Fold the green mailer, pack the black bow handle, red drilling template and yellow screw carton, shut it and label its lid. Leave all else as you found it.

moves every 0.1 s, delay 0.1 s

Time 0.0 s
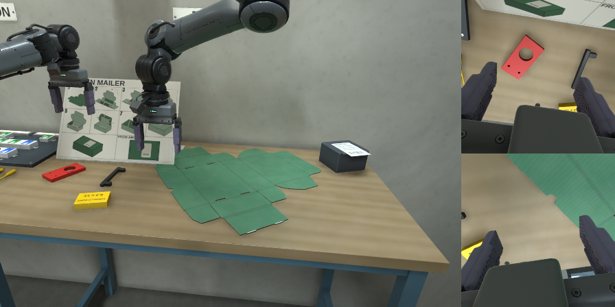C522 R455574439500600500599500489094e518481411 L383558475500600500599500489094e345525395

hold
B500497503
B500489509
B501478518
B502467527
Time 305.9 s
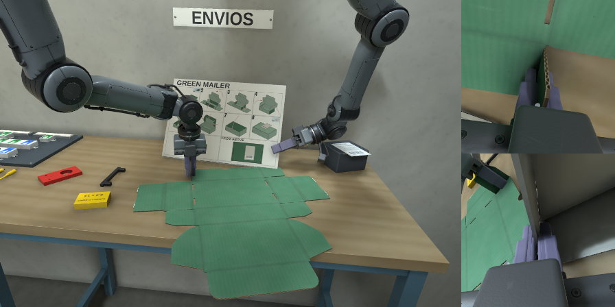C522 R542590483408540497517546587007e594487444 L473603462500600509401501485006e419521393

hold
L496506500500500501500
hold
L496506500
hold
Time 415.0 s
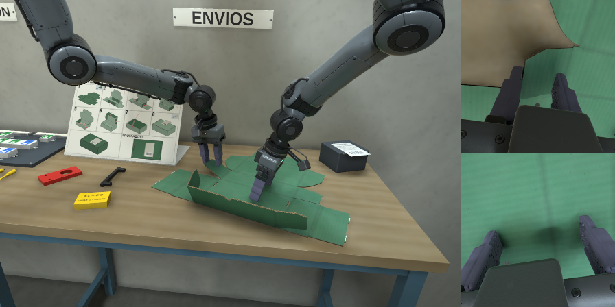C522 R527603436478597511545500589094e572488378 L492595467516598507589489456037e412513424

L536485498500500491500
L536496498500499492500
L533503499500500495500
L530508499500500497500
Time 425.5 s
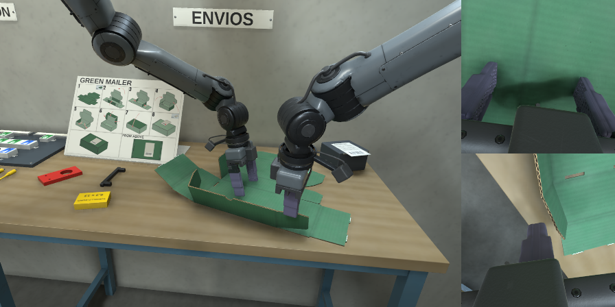C522 R536586379507598516544483588000e594475339 L518603441523597489455500411093e436502435

R505521510500508501500
R506510521500515503500
R508504526500518503500
R507501529500518503500
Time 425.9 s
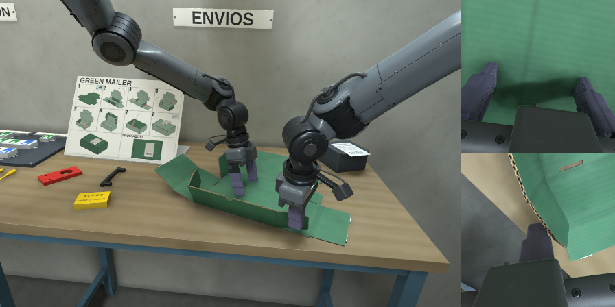C522 R541594383508598516558483580000e592479341 L518603441523597489455500411093e436502435

R502500529500518503500
R496500528500519503500
R489500526500519503500
R484499523500518503500e486509511
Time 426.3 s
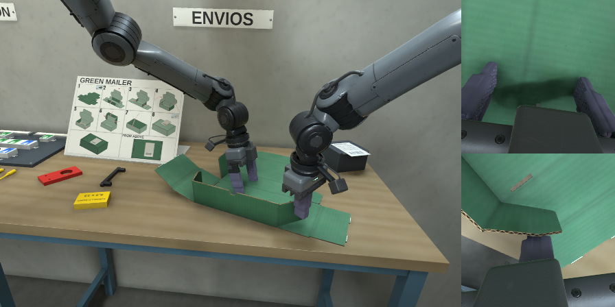C522 R546595395508598516579484559000e591480343 L518603441523597489455500411093e436502435

R478499518500518504500e484511511
R475499513500518503500e483514508
R474500505500518503500e482516504
R473500499500518503500
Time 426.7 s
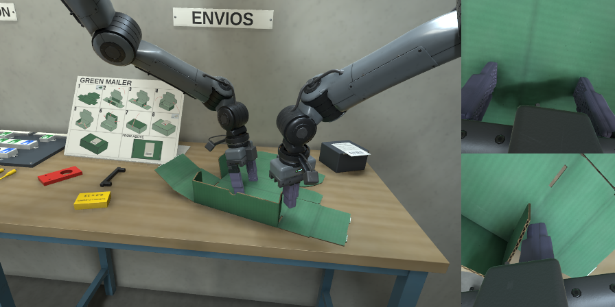C522 R540594406508598516593487535000e587486349 L518603441523597489455500411093e436502435

R476500493500518503500
R479500490500519503500
R483500487500519503500
R487500489501518503500
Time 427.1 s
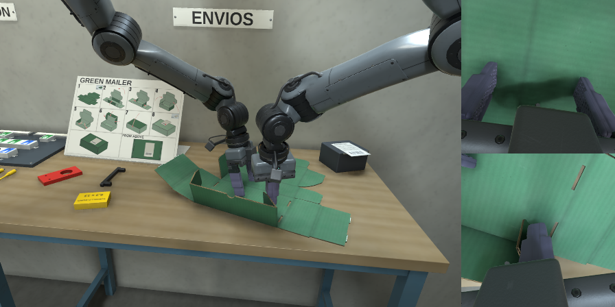C522 R529594407508599515599491506000e580493351 L518603441523597489455500411093e436502435

R497500506501518503500
R505499525500518504500e497501503
R509498534500517503500
R509498532500516503500
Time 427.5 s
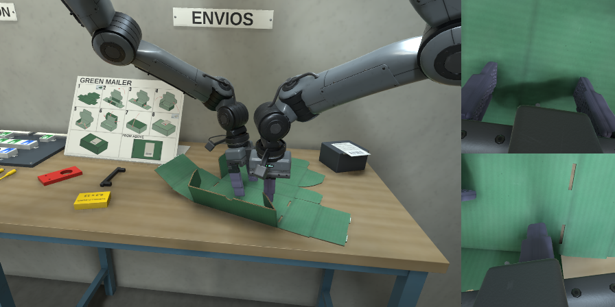C522 R531594412508598516597496478000e577496350 L518603441523597489455500411093e436502435

R506500519500510502500
R503500506
hold
hold
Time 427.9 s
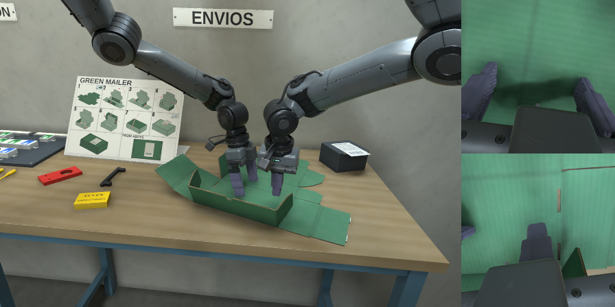C522 R535594418508598516594498466000e577496352 L518603441523597489455500411093e436502435

hold
R518502510499502502536
R536503520499504504500
R544504524499504505500
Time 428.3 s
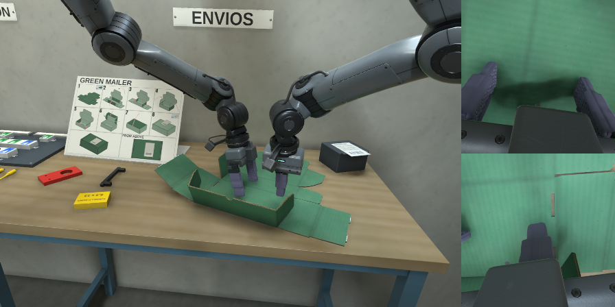C522 R541595418506599516593500464000e578495351 L518603441523597489455500411093e436502435

R540505524498504505500
R533508529499504504500e504492507
R524512533499504504500e494497512
R515514532499504504500e487502514
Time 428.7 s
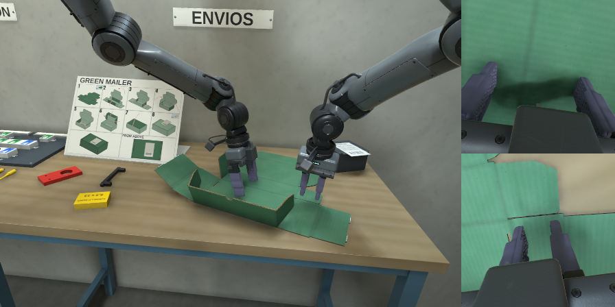C522 R561598422500599517591507459035e583490348 L518603441523597489455500411093e436502435

R509513527499503503500
R503511516
R498509505500501501500
R493506500
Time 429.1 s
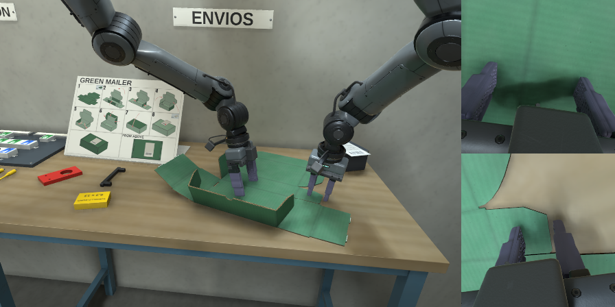C522 R567603430496598517589511456036e580492356 L518603441523597489455500411093e436502435

R491503499
R490503499
hold
hold
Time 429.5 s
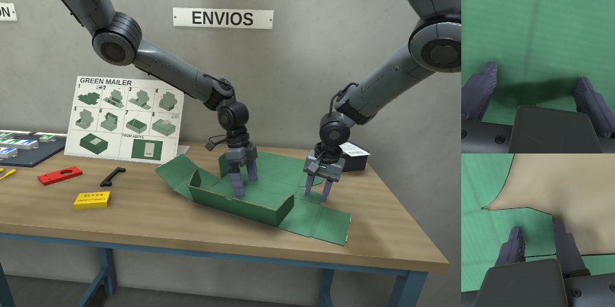C522 R566604431498599517589510455037e579493357 L518603441522597489455500411093e436502435

R493499499
R492495499
R491490499
R490486500
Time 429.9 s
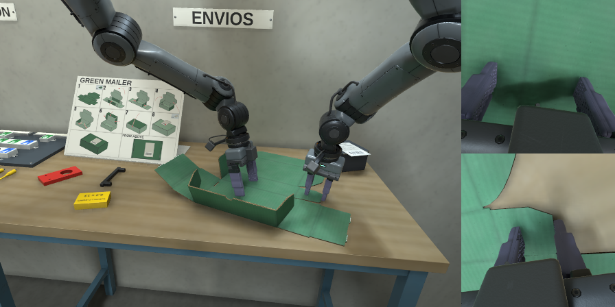C522 R566602431498599517589510455037e579492357 L518603441522597489455500411093e436502435

R488484500
R486484500
R484485500
R485488500
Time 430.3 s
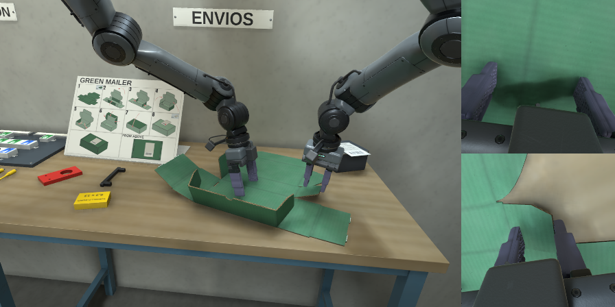C522 R564595432498599517589509455038e581490356 L518603441522597489455500411093e436502435

R498500499
R512513499
R515520499
R510520499
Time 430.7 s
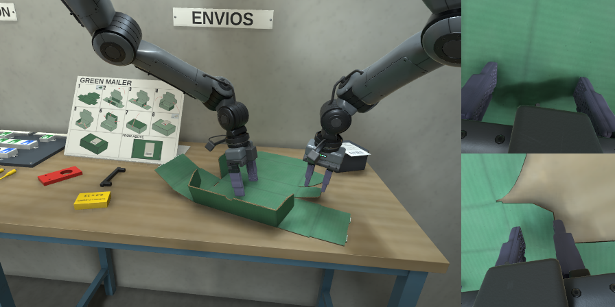C522 R566597431496598517589511455036e582490355 L518603441523597489455500411093e436502435

R503517499
R499511500
R495502500
R491494500
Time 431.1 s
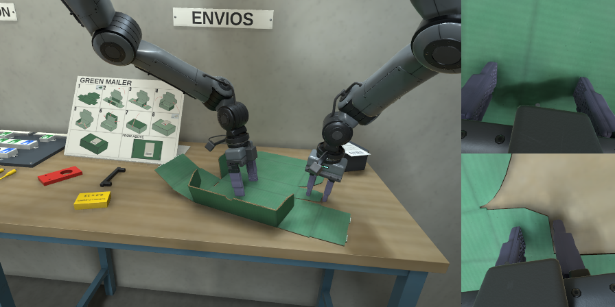C522 R567603430496598518589512455036e579493356 L518603441523597489455500411093e436502435

R489484500e504494504
R484474501
R475471501500499504500
R468474501500499508500
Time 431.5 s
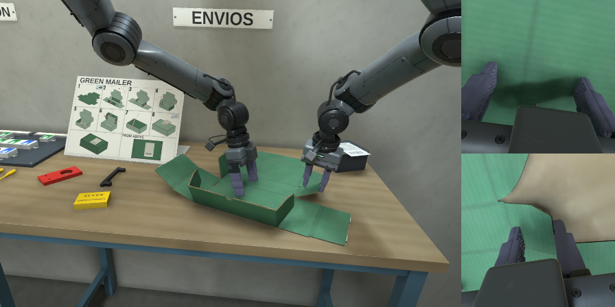C522 R563595432497598517589511455037e581490356 L518603441522597489455500411093e435502435

R463484500500500509500
R464496500500500508500
R466504500500500506500
R471508501
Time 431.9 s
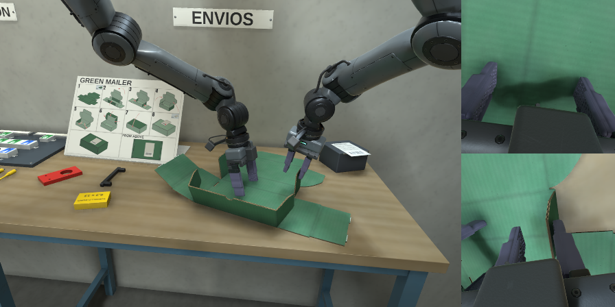C522 R549590439486596522587523456036e580491358 L518603441523597489455500411093e436502435

R474511500
R477514500
R483518500
R490517499501500500500
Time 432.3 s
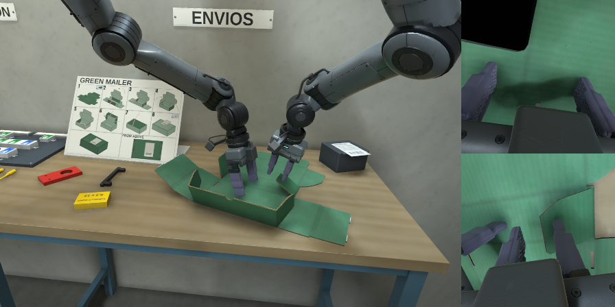C522 R539595444485596523587524456036e573496363 L518603441523597489455500411093e436502435

R504499494502500499500e507498497
R517482488502500498500e526490491
R524483480503501497500e532491484
R523493471503501497500
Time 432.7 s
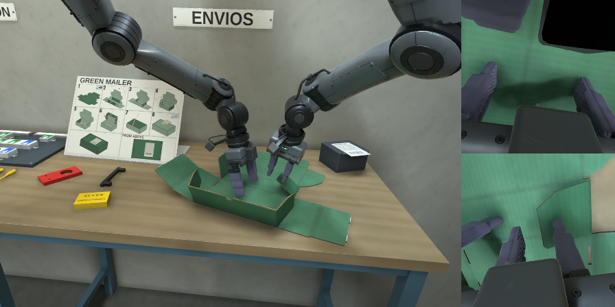C522 R540593440488596525587522456036e574495361 L518603441523597489455500411093e436502435

R523498467503501497500
R522499469502501497500
R513500480501500498500
hold
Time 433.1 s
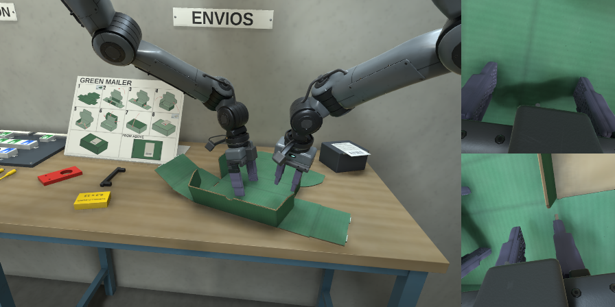C522 R542592424494596526588517455036e581493346 L518603441523597489455500411093e436502435

hold
hold
hold
hold
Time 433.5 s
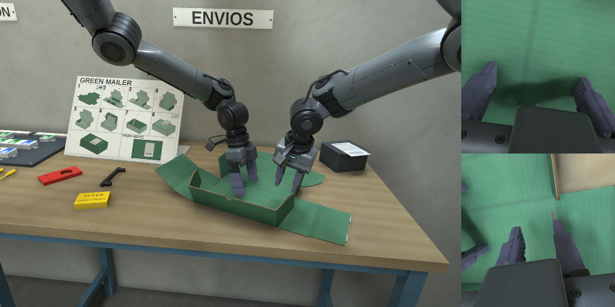C522 R542592423494596526588517456036e582492345 L518603441523597489455500411093e436502435

R501500500
R502500500
hold
hold
hold
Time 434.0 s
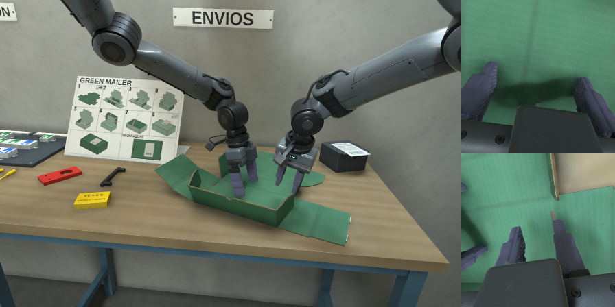C522 R543592423494596526588517456036e582492345 L518603441523597489455500411093e436502435

R524503496499500499500
R547505492498500498500
R556505490498500498500e524480488
R553505490498500498500
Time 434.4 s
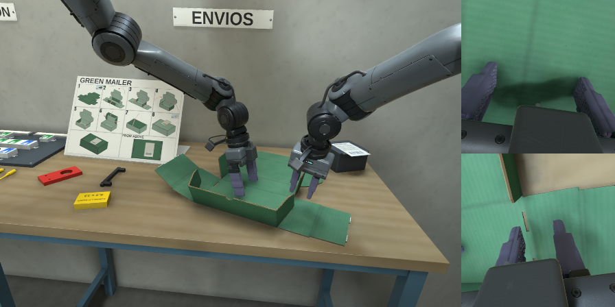C522 R554593416495597524588515455036e585489340 L518603441523597489455500411093e436502435

R552506491497500498500
R549510489497499498500
R539516488498500498500
R526522487
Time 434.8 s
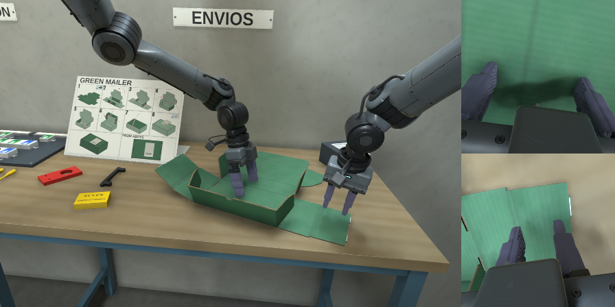C522 R572597402496598519588512455036e590482332 L518603441523597489455500411093e436502435

R511518492499500499500
R499511497
R491505500
R489502500
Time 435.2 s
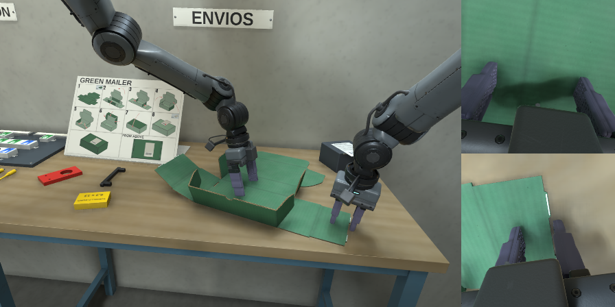C522 R574604398497598517588511455036e589484331 L518603441523597489455500411093e436502435

R491502500
hold
hold
R491498500
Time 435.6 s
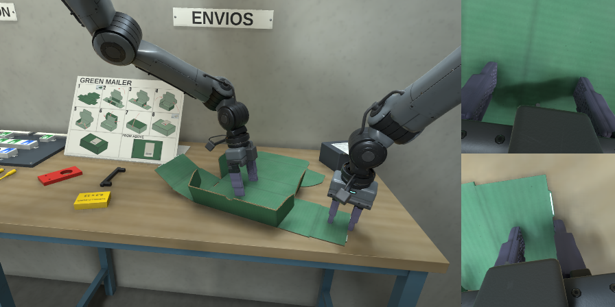C522 R573604398498599516589509454037e588484332 L518603441522597489455500411093e436502435

R489494500
R488488500
R488485501
R486486501
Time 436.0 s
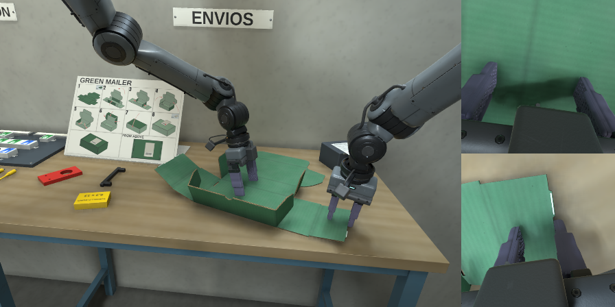C522 R572600399499599516589509454038e589483331 L518603441522597489455500411093e436502435

R485488501
R484489501e502495503
R482490501
R480490501
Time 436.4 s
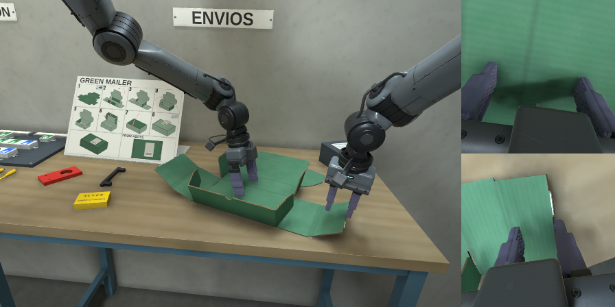C522 R570595400499599516589508454038e591481331 L518603441522597489455500411093e436502435

R481493501
R498505500
R514517500
R517523500
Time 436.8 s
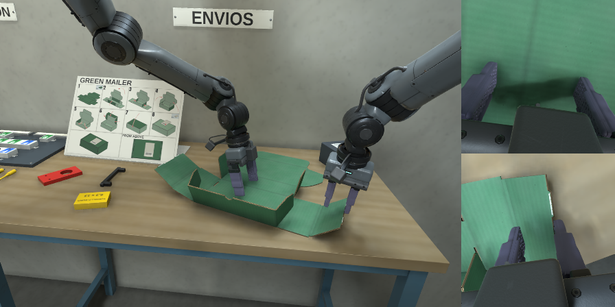C522 R570594400498599516589509455036e591480331 L518603441522597489455500411093e436502435

R513522500
R507517499
R501512499
R496507500
